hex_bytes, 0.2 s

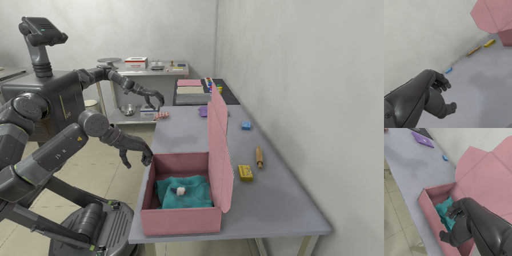R -203 448 594, 0 100 1, 84 -1 54, 39, tips 15 20 124, 21 73 125, 4 74 125, -12 74 121, -27 76 109. L -215 459 1179, 42 91 -4, -90 42 8, 38, tips 15 -20 124, 21 -73 125, 4 -73 125, -12 -74 121, -28 -76 109. Base. Camera 635, 0 46 89, 100 0 0

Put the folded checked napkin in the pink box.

8008008008017F780099D8008008008008008008008008008008008008008008008008008008038067FD9B6800800800800800800800800800800800800800800800739AEE801
